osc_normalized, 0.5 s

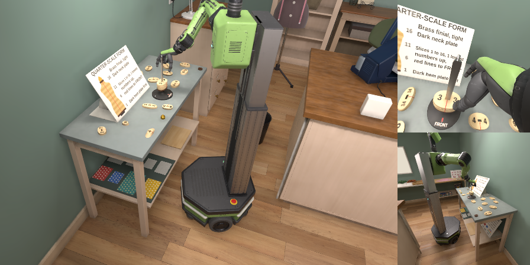R 366 -326 957, 23 21 -95, 80 -60 6, 52, tips 15 1 124, 15 92 126, 6 44 74, -10 40 66. Base. Camera 380 1326 1811, -12 -76 -64, -99 11 6

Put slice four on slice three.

[0.089, -0.336, -0.324, 0.000, 0.078, 0.239, -0.08, 0.000, 0.000, 0.000, 0.000, 0.000, 0.000, 0.000, 0.000, 0.000, 0.000, 0.000, 0.000, 0.000, 0.000, 0.000]
